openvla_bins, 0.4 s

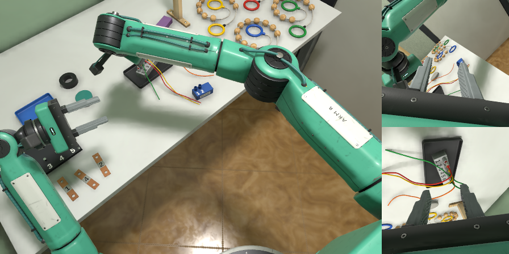R -172 -216 854, 5 -2 100, -84 -54 3, 46. L -218 -39 668, 87 -39 31, 23 87 43, 42. Camera 781, -1 -51 -86

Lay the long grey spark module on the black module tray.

done
